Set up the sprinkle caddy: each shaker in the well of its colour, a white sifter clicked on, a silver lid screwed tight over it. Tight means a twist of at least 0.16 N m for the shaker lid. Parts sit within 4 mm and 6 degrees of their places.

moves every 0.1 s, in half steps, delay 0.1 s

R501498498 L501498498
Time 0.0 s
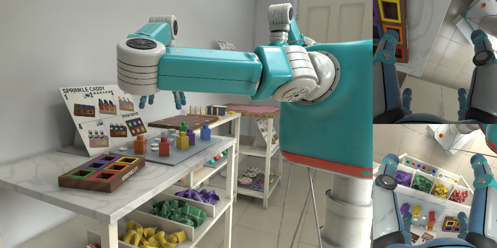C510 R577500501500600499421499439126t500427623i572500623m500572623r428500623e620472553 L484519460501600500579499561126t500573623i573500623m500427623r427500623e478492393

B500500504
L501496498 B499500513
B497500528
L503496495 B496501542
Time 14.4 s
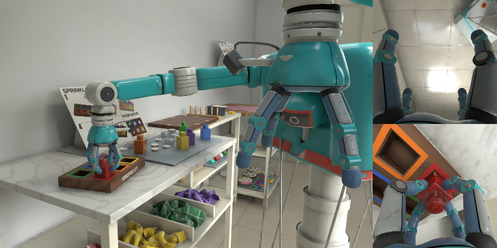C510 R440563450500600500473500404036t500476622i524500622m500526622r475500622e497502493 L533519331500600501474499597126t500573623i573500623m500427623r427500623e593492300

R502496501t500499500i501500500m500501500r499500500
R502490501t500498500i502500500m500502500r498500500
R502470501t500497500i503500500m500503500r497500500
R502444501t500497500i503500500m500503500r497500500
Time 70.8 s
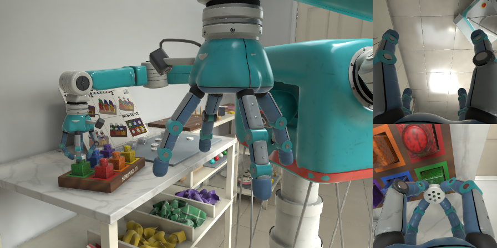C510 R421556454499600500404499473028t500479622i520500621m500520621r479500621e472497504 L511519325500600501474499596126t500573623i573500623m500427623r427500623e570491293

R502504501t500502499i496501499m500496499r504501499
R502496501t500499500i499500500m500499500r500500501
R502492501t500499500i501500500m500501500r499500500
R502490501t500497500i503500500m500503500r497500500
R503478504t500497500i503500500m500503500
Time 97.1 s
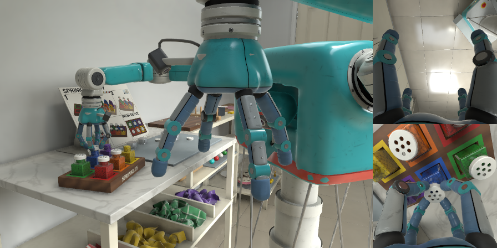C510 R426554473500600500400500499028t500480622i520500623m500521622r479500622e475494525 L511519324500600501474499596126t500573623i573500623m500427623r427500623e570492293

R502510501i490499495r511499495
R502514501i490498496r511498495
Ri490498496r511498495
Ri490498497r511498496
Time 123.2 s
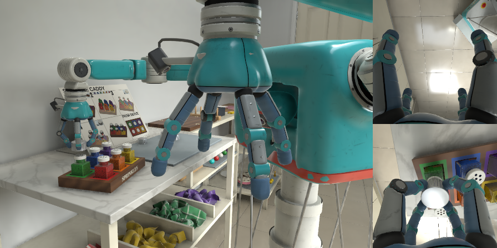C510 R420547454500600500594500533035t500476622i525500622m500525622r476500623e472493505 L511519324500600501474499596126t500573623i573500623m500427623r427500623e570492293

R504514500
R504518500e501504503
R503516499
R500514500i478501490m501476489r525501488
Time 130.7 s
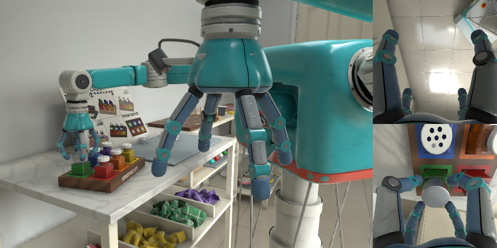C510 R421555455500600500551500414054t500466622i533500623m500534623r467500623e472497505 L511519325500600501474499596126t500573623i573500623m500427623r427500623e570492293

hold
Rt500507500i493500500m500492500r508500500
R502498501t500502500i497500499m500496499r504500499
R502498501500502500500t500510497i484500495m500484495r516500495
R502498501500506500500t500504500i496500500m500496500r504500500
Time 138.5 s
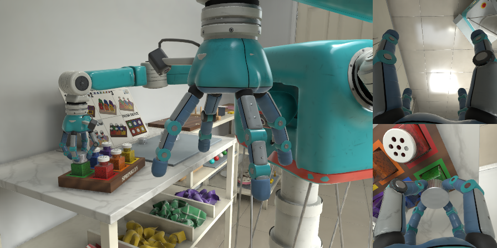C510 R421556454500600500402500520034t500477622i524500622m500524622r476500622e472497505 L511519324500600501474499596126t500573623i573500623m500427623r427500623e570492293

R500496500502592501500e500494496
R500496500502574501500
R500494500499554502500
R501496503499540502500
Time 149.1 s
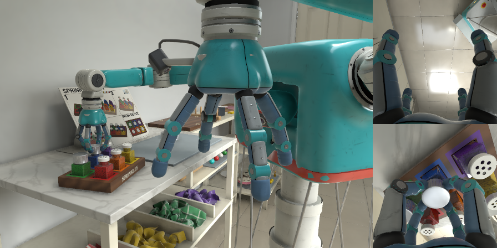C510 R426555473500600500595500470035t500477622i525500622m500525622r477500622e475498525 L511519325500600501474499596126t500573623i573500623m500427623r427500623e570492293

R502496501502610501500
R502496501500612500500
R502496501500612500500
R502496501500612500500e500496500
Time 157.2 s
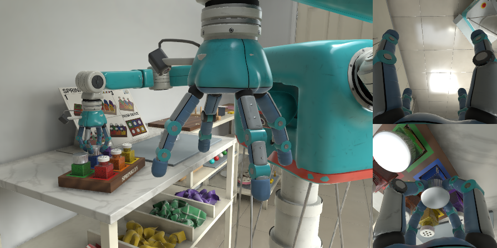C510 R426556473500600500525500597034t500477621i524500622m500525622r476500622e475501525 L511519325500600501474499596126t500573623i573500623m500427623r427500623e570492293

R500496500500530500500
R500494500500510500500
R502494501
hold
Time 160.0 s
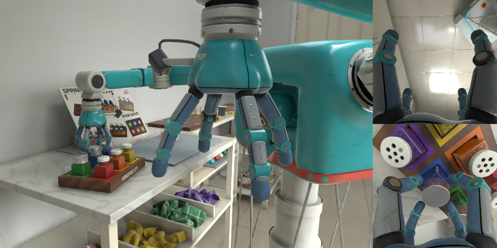C510 R426555473500600500516500401054t500466623i533500623m500534623r466500623e475499525 L511519325500600501474499596126t500573623i573500623m500427623r427500623e570492293

R502496501500404500500
R502496501500440500500
R502496501
hold
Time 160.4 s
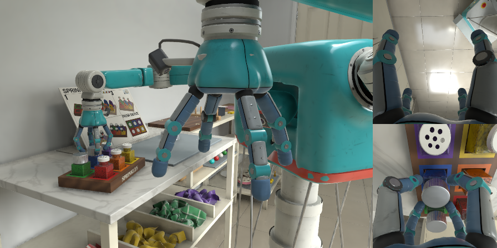C510 R426555473500600500550500413054t500466623i533500623m500534623r466500623e475499525 L511519325500600501474499596126t500573623i573500623m500427623r427500623e570491293

hold
R502498501t500508500i493500501m500491500r509500500
Rt500503500i496500500m500494499r506500499
R502498501500502500500t500512496i483500495m500482494r518500494
R503496499500506500500t500505500i495500500m500494500r506500500
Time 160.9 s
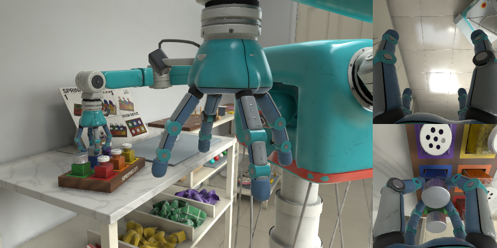C510 R426556473500600500549500413041t500472623i528500622m500527622r474500622e475499525 L511519325500600501474499596126t500573623i573500623m500427623r427500623e570491293

R502496501499520502500i499500501m500501501r500500501
R502496501499538502500t500505498i490500497m500491497r509500497
R502496501500568500500t500515493i475500488m500475487r524500488
R500496500500594500500t500522487i465500478m500464477r534500478e499498497
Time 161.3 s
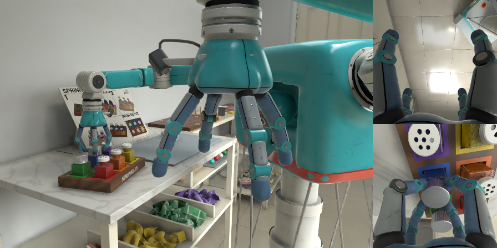C510 R426556473500600500512500401036t500476622i525500622m500525622r476500622e475499525 L511519325500600501474499596126t500573623i573500623m500427623r427500623e570491293

R500496500500608500500i467500479
R502494501500612500500i467500480m500466479
R502496501500610500500t500521489e500498500
R500496500499610502500
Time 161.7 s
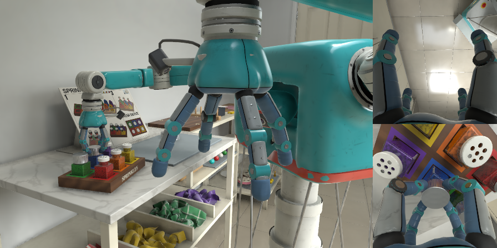C510 R426556473500600500444500417035t500477621i525500622m500525622r477500622e475499525 L511519325500600501474499596126t500573623i573500623m500427623r427500623e570491293

R500494500499612502500i467501480
R502494501500610500500
R500496500500612500500
R500496500499610502500e498500499
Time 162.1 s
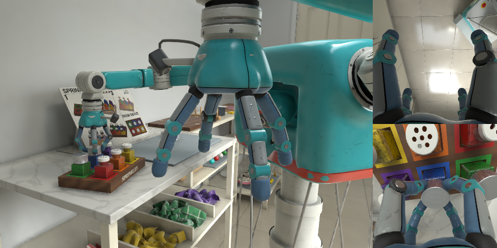C510 R426556473501600500401501487035t500477621i524500622m500525622r477500622e475500525 L511519325500600501474499596126t500573623i573500623m500427623r427500623e570491293

R502496501499610502500
R502496501499610502500
R500496500500592500500i467501480r533501479e500498500
R500496500502572501500i467501480r533501479
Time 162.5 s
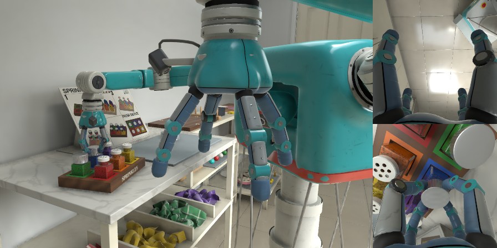C510 R426556473501600500424501565035t500477621i524500622m500525622r477500622e475500525 L511519325500600501474499596126t500573623i573500623m500427623r427500623e570492293

R500496500502552501500i467501480r533501479
R500496500499538502500i467502480m500466478r533501479
R501496503499532502500i467502480r533502479
R501496503499532502500i467502480r533502479
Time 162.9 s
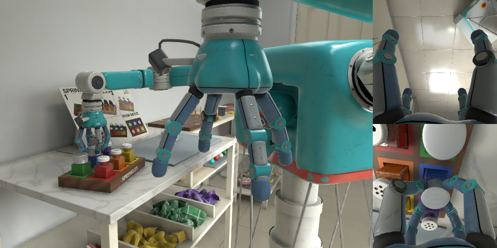C510 R426556473500600500443500582035t500477621i524500622m500525622r477500622e475500525 L511519325500600501474499596126t500573623i573500623m500427623r427500623e570492293

R500494500500532500500i467502480r533502479
R500494500500532500500i467502480r533502479
R500496500502532501500i467502480r533502479
R501496503501532503500i467502480r533502479
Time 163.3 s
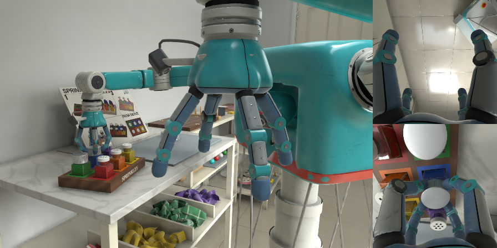C510 R426556473501600500465500594034t500477621i524500622m500525622r477500622e475501525 L511519325500600501474499596126t500573623i573500623m500427623r427500623e570492293

R501496503501532503500i467502480r533502479
R501496503500530500500i467502480r533502479
R499496502500524500500i467502480r533502479
R499496502500516500500i467502480r533502479
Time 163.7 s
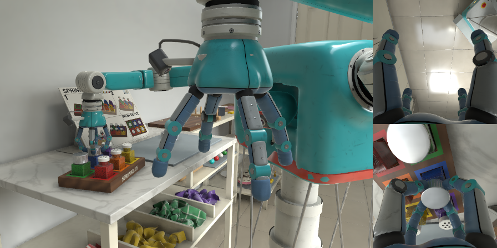C510 R426556473501600500486500599034t500477621i524500622m500524622r476500622e475501525 L511519325500600501474499596126t500573623i573500623m500427623r427500623e570492293

R502498501500494500500i468503480r533503479
Ri468503480r533503479
Ri467503480r533503479
Ri467503480r533503479
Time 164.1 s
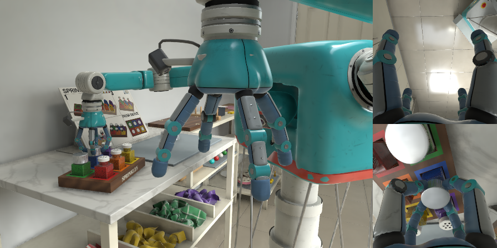C510 R426556473501600500482500598035t500477621i524500622m500525622r477500622e476502525 L511519325500600501474499596126t500573623i573500623m500427623r427500623e570492293

Ri467503480r533503479
R502494501t500512495i480502491m500479490r520502491
R502494501501500503500t500501500i498500500m500498500r502500500
R502492501t500499500i501500500m500501500r499500500
R502490501t500498500i502500500m500502500r498500500
R502478501500492500500t500497499i503500499m500503499r497500499
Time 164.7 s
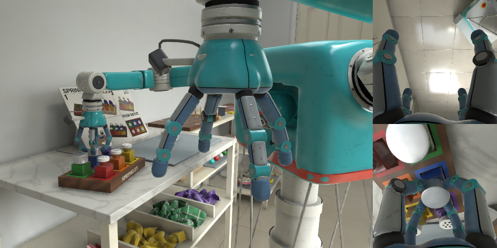C510 R426556473500600500482500598039t500474622i527500623m500527623r474500622e476501525 L511519325500600501474499596126t500573623i573500623m500427623r427500623e570492293

R507458504500478500500t500495500i505500500m500505500r494500500
R525450517500462500500t500494501m500506501r493500501
R557462542500448500500i505500501
R583478566500440500500t500497501
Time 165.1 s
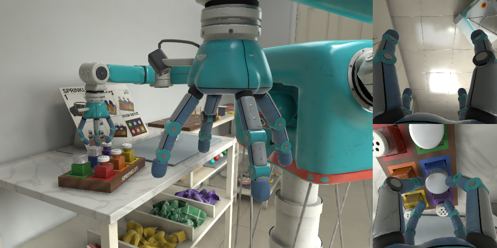C510 R432548477499600500457500590050t500468622i531500622m500532623r468500623e478497532 L511519324500600501474499596126t500573623i573500623m500427623r427500623e570492293

R594490580500436500500
R595496588501436498500t500499500e560476604
R590496592499438497500t500499500e571468600
R585498598499438497500e582460595
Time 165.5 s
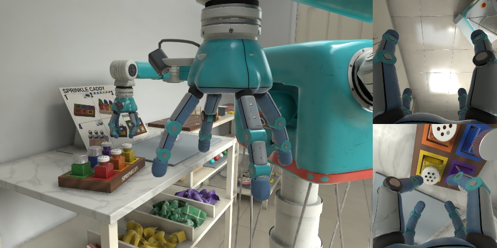C510 R452546495499600500420499560053t500467623i533500623m500533623r467500623e491492555 L511519324500600501474499596126t500573623i573500623m500427623r427500623e570492293

R580498605501438498500e594458589
R574498608501436498500e604444579
R564498610499436497500
R555498614499438497500
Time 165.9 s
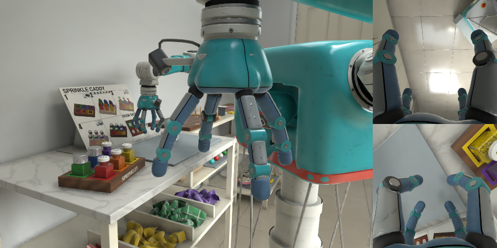C510 R468547517499600500401499517053t500467623i533500623m500533623r467500623e514480572 L511519325500600501474499596126t500573623i573500623m500427623r427500623e570492293

R548498618501438498500
R540498621500436500500
R533500622500436500500
R524506617500438500500
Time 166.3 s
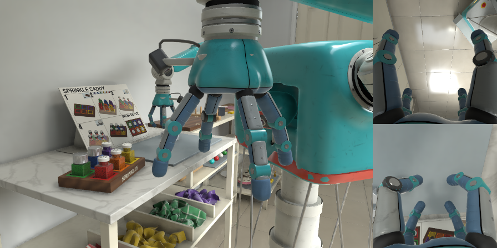C510 R478547547499600500406499465053t500467623i533500623m500533623r467500623e536464575 L511519325500600501474499596126t500573623i573500623m500427623r427500623e570492293

R517514605500436500500
R510522583500440500500
R506530555500450500500
R505526527500466500500
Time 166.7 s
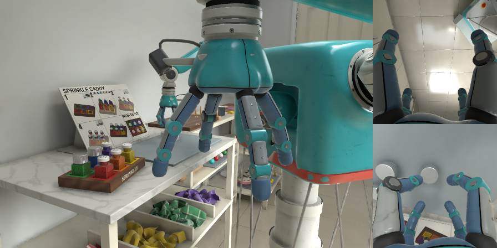C510 R481552562499600500425499434053t500467623i533500623m500533623r467500623e541461574 L511519325500600501474499596126t500573623i573500623m500427623r427500623e570492293

R502512510500484500500
hold
hold
R501526498
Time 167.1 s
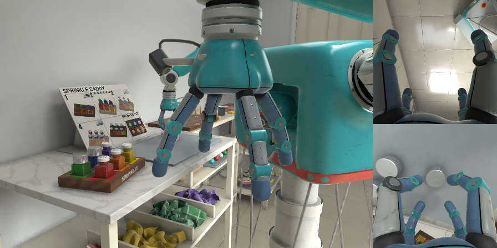C510 R481555563499600500430499428053t500467623i533500623m500533623r467500623e541461574 L511519325500600501474499596126t500573623i573500623m500427623r427500623e570492293

R502556496
R501562498
R501550498
R503534499502500501500
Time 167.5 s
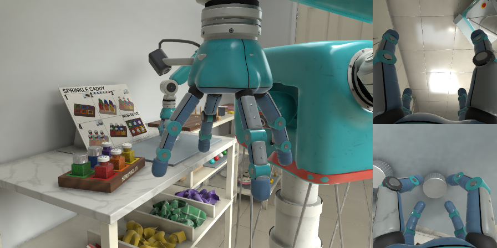C510 R481568562500600500430500428053t500467623i533500623m500533623r467500623e535467576 L511519325500600501474499596126t500573623i573500623m500427623r427500623e570492293

R500520500
R500508500
hold
hold
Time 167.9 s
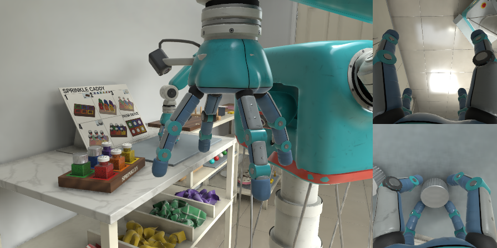C510 R481570562500600501430500428053t500467623i533500623m500533623r467500623e533469576 L511519325500600501474499596126t500573623i573500623m500427623r427500623e570492293

hold
Rt500503500i496500500m500496500r504500500
R500494500t500510500i490500500m500495500r510500500
Rm500495500r505500500
Rt500504500i495500500m500495500r505500500
Rt500503500i497500500m500495500r504500500
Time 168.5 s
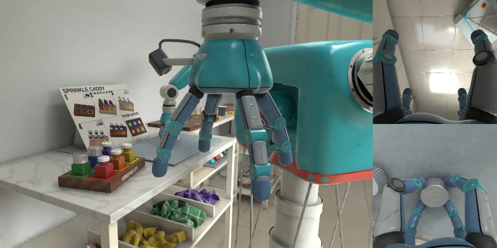C510 R481570562500600501430500428040t500475623i526500623m500528623r473500623e534469576 L511519325500600501474499596126t500573623i573500623m500427623r427500623e570492293

R500492500498496499500t500501500m500498500r502500500
R500470500498482499500t500511496i484500494m500485494r515500494
R496446496500464500500t500519491i472500485m500473486r528500486
R486426484500448500500t500521489i470500482m500470483r530500483
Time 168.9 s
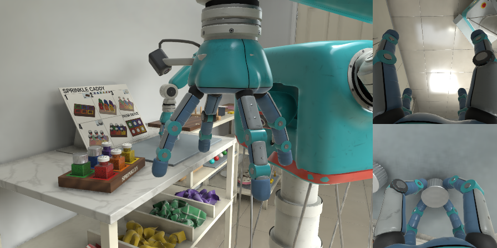C510 R480566562500600500437500422036t500476623i524500623m500526623r475500623e536466575 L511519325500600501474500596126t500573623i573500623m500427623r427500623e570492293

R471414472500436500500t500518490i473500485m500474486r527500485
R452424449500430500500t500517492i475500487m500476488r525500487
R435442428500428500500
R429466413500430500500t500517492m500475488r526500487 L500498500
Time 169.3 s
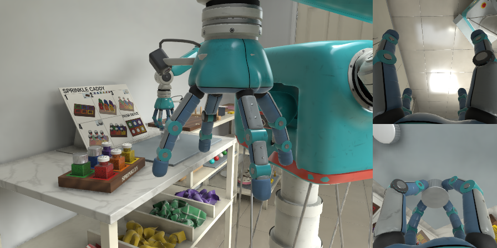C510 R472550553500600500481500402035t500477622i523500622m500525622r475500622e532468575 L511519325500600501474499596126t500573623i573500623m500427623r427500623e570492293

R430484407500430500500
R435492401499430502500e409558477
R438496395499430502500
R443496394501430503500
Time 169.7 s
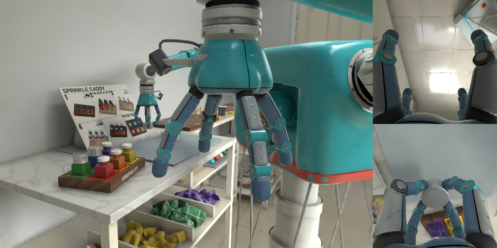C510 R455547530500600500540500408035t500477622i523500622m500525622r475500623e513481571 L511519325500600501474499596126t500573623i573500623m500427623r427500623e570492293

R450498390500430500500
R455496388500430500500
R463496386499430502500
R470496385499430502500
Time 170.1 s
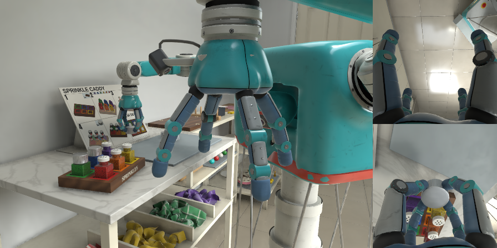C510 R444547506500600500581500441035t500477622i523500622m500525622r475500623e494491558 L511519325500600501474499596126t500573623i573500623m500427623r427500623e570492293

R476496383499430502500
R483496382499432502500
R488496380500430500500e447510404
R494496383500430500500
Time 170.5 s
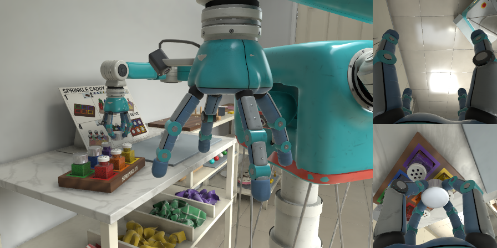C510 R439547483500600500599500483035t500477622i523500622m500525622r475500623e480495539 L511519325500600501474500596126t500573623i573500623m500427623r427500623e570492293

R499496381499430502500
R504496393499430502500
R508496408500432500500
R509496428500442500500
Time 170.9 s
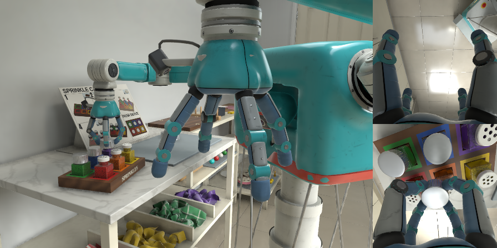C510 R438547459500600500593499536035t500477622i523500622m500525622r475500623e474497519 L511519324500600501474499596126t500573623i573500623m500427623r427500623e570492293

R507496450499456502500
R504496475499476502500
hold
hold
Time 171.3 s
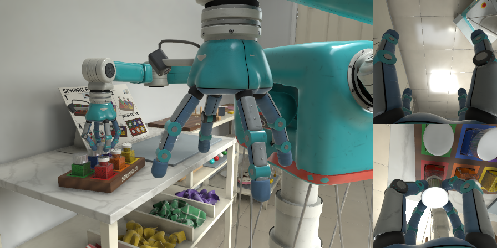C510 R439547449500600501580500560035t500477622i523500622m500525622r475500623e473497513 L511519324500600501474499596126t500573623i573500623m500427623r427500623e570492293

hold
hold
R503504499
R503512499498498499500
R502516501
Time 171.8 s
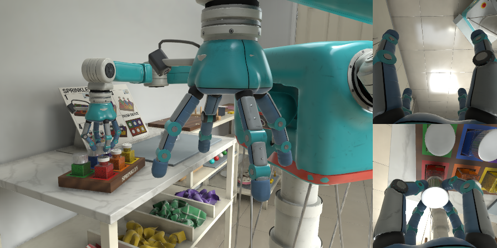C510 R439548449500600500580500560035t500477622i523500622m500525622r475500623e473498513 L511519324500600501474499596126t500573623i573500623m500427623r427500623e570492293

R500514500
R503514499
R502514501m500476489r525501487
R502512501
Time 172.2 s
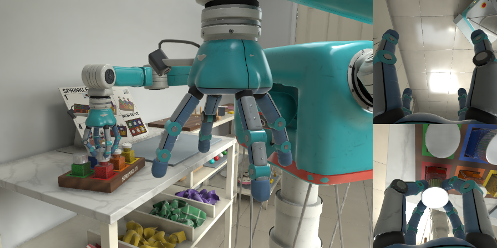C510 R439552449500600500580500560035t500477622i523500622m500525622r475500623e473500513 L511519324500600501474499596126t500573623i573500623m500427623r427500623e570492293

R502508501500504500500
R502504501500516500500
R502498501500536500500e500496500
R502496501500568500500
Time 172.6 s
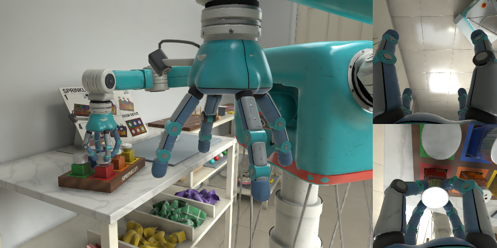C510 R439554449500600500587500549035t500477622i523500622m500525622r475500623e473501513 L511519324500600501474499596126t500573623i573500623m500427623r427500623e570492293

R502496501500596500500
R503496499500606500500
R503496499500610500500
R503496499500612500500t500514494i479501490m500480491r521501490e500500500
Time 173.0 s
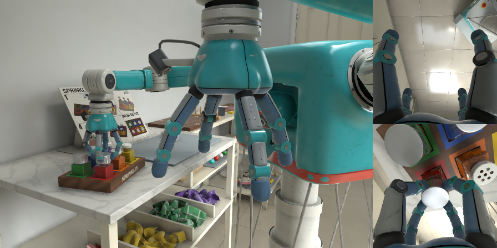C510 R439554449500600500599500486035t500477622i523500622m500525622r475500623e473502513 L511519325500600501474499596126t500573623i573500623m500427623r427500623e570492293

R503496499500606500500t500512495i481501492m500482493r519501492
R502496501500496500500t500514494i479501490m500480491r521501490 L502498501
Ri478501490r521501490
R502496501500478500500i478501489r522501489
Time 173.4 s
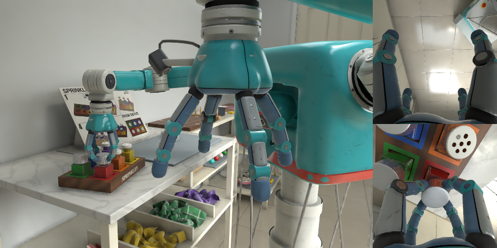C510 R439554449500600500590500456035t500477622i524500623m500525622r475500623e473502513 L511519325500600501474499596126t500573623i573500623m500427623r427500623e570492293

Ri478501489r522501489
hold
Rt500513494i480501491m500482492r520501491
R501498498500512500500t500512495i482501492m500484493r517501492
R501498498499528502500i482501492r517501492
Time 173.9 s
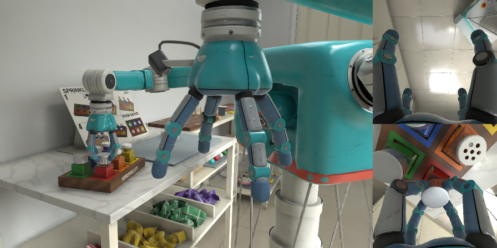C510 R439554449500600500589500454035t500477622i524500623m500525622r475500623e473502513 L511519325500600501474499596126t500573623i573500623m500427623r427500623e570492293

R500498500499536502500i482501492m500483493r518501492
R500498500500538500500t500514494i479501490m500480492r521501490
R500498500500538500500t500516492i476501488m500477490r524501488
R500498500500540500500t500517491i474501486m500476488r525501487
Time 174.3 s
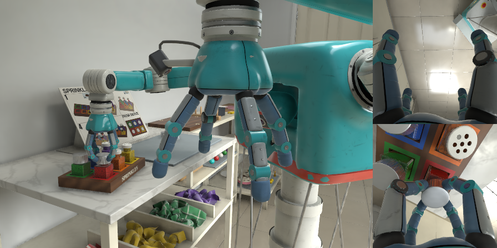C510 R439555449500600500575500434035t500477622i524500623m500525622r475500622e473502513 L511519325500600501474499596126t500573623i573500623m500427623r427500623e570492293

R500498500500560500500i474501486r525501487
R501498498498588499500t500518491i474501486m500475488r526501486
R503498499497604501500i473501485m500474487r527501486
R502498501499610502500t500519491i472501485m500473487r528501485e500504500
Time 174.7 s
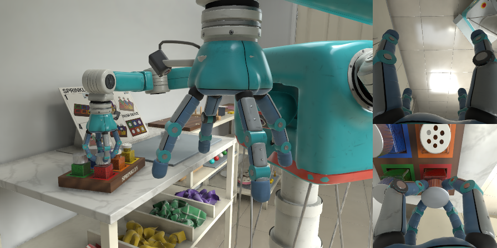C510 R439555449500600500532500405035t500477622i523500622m500525622r475500622e473504513 L511519325500600501474499596126t500573623i573500623m500427623r427500623e570492293

R500498500500612500500i472501485r528501485
R500496500500612500500i472501485r528501485
R500498500500610500500i472501485r527501486e502506501
R500498500499610502500t500518491i473501486m500475488r527501486
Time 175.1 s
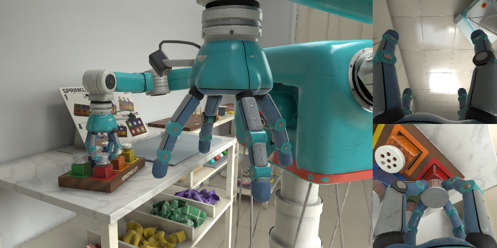C510 R439555449500600500451500413034t500477622i523500622m500525622r475500622e474505512 L511519325500600501474499596126t500573623i573500623m500427623r427500623e570492293

R500496500499610502500t500517491i475501486m500476488r525501487
R500498500498610499500t500518491i473501486m500475488r527501486
R499498502498612499500t500516492i476501488m500478489r524501488e500504500
R499496502500612500500t500518491i473501485m500474487r527501486
